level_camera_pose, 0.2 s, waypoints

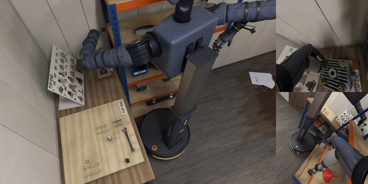R 576 893 955, 0 100 0, -88 0 -47, 96, tips 15 -12 123, 21 106 124, 4 106 125, -13 107 122, -28 104 102. L -396 946 1039, -1 100 0, 78 0 -62, 2, tips 16 -33 124, 19 -56 126, 7 -45 69, -10 -41 62, -22 -41 56. Base. Camera 1135, -3 83 55, 100 4 0
R644723489500600500412500453096t500500500i500500500m500500500r500500500l500500500 L401736510499600500578500438002t500500500i500500500m500500500r500500500l500500500 B500500500

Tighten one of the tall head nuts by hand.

L401737510499600500578500438000t498482494i501518492m500500499
